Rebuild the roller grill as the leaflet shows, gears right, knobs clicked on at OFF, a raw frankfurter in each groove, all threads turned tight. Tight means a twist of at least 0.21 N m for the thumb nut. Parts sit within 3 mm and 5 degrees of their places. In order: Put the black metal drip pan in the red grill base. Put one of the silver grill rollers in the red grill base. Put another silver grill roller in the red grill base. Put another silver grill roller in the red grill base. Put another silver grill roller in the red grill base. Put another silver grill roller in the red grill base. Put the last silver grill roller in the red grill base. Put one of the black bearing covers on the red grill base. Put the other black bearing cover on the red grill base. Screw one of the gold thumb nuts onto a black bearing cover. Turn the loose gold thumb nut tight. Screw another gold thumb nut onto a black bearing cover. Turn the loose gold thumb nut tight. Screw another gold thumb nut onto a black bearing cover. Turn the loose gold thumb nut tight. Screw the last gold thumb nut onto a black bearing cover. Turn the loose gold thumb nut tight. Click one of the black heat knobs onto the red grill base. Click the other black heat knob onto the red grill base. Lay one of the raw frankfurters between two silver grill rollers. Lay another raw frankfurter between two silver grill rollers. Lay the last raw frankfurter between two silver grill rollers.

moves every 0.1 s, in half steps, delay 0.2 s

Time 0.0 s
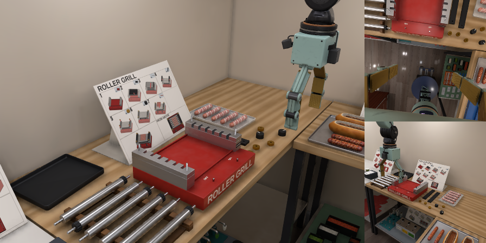C525 R589603482500600500560500580176e653426446

hold
R493500501
R483498504
R462498508
R442496512
R419496513
R401494519
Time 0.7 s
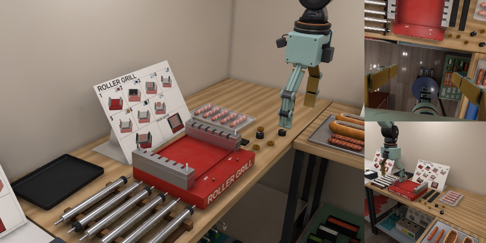C525 R584603483500600500560500580176e651427447

R389494521
R388494522
R396494520500502503500
R412494517
R434496515
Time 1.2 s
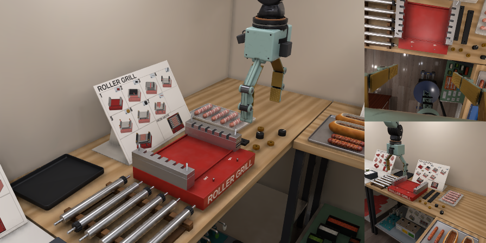C525 R558601488502600500560499580176e636435451

R457498508
R477500504
R493500501
hold
hold
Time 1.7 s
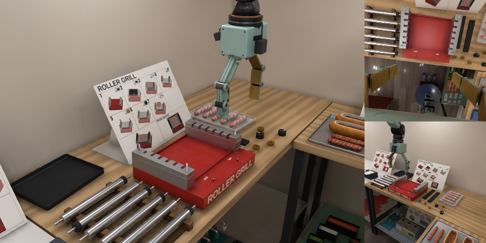C525 R545600491501600499561500580176e627441453

hold
hold
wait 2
B504500500
B515500500
B531500500
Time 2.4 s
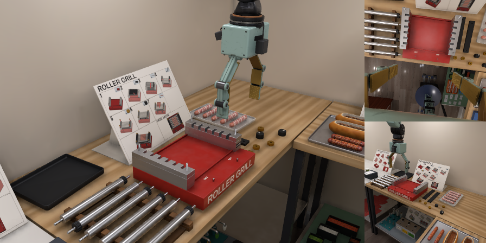C525 R545600491500600500561500580176e628441453

B544500500
B551500500
B551500500
B544500500
B529500500
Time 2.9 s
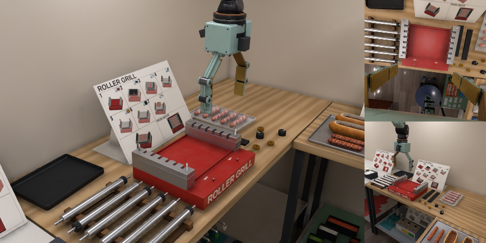C525 R532600501500600500561500580176e615441462

hold
hold
hold
hold
hold
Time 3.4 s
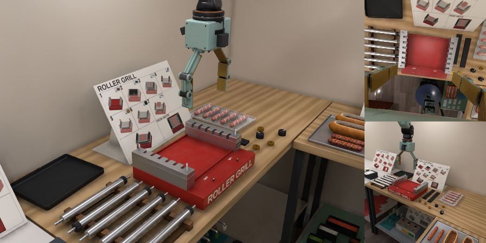C525 R522600508501600499561500580176e604441470

hold
R500500500500500500495
hold
hold
hold
R498502501500500500484
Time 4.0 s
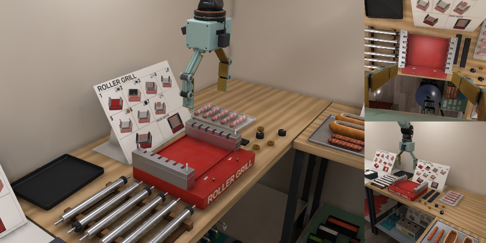C525 R522600508500600500561500580175e605441470

R497502500
R497502500500500500470
hold
R497502500500500500463
R496502498
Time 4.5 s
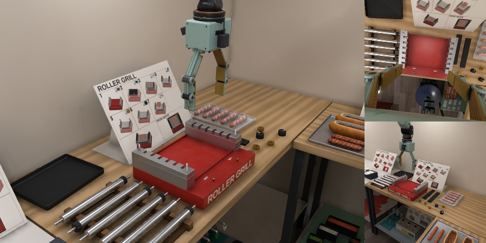C525 R521600508500600500561500580146e604441470

R496502498500500500465
R497500500
R496502501500500500464
hold
R496502498500500500466
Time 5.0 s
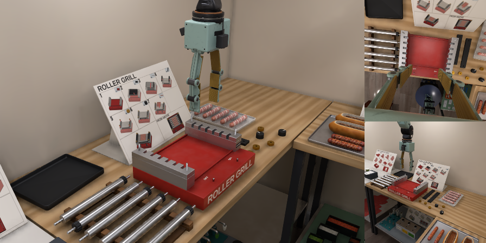C525 R521601508500600500561500580086e603442470

R496500498
R494502500501500502470
hold
hold
R500500500500500500495
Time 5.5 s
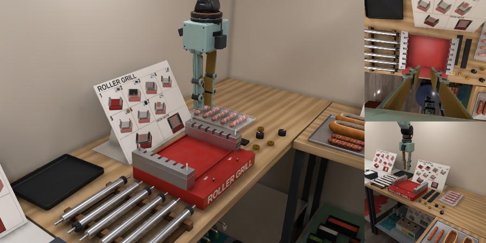C525 R519601508500600500561500579029e603442470

hold
hold
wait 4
R489506496500504500500
R475512492500510500500
R451522486500520500500
